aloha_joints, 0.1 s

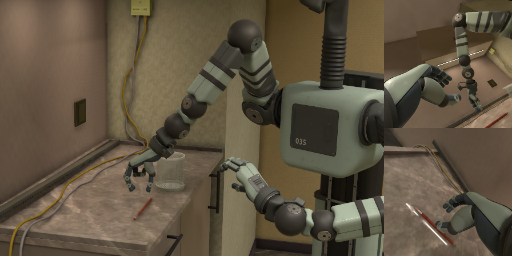R joints 143 -16 -16 125 10 -1 58, 455 -335 78, 0 -1 -100, 51 -86 1, 33, tips 13 16 104, 20 62 106, 6 62 105, -8 34 55. L joints 63 41 93 98 -22 -45 -87, 436 -29 174, -21 -94 -25, -16 29 -94, 36, tips 12 -15 104, 17 -64 105, 3 -63 106, -10 -64 102. Torso joints 699. Camera 1569 872 609, -72 -66 -22, -68 73 2
[1.094, 0.720, 1.625, 1.705, -0.380, -0.779, -1.521, 0.45, 0.012, -0.015, 0.104, 0.017, -0.064, 0.105, 0.003, -0.063, 0.106, -0.010, -0.064, 0.102, 2.497, -0.278, -0.274, 2.175, 0.171, -0.018, 1.007, 0.41, 0.013, 0.016, 0.104, 0.020, 0.062, 0.106, 0.006, 0.062, 0.105, -0.008, 0.034, 0.055, 0.699]

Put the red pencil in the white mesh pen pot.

[1.094, 0.720, 1.625, 1.706, -0.380, -0.779, -1.521, 0.45, 0.013, -0.014, 0.104, 0.017, -0.064, 0.105, 0.003, -0.063, 0.106, -0.010, -0.064, 0.102, 2.497, -0.278, -0.274, 2.175, 0.171, -0.018, 1.007, 0.54, 0.012, 0.001, 0.105, 0.016, 0.079, 0.106, 0.005, 0.042, 0.086, -0.008, 0.034, 0.056, 0.699]
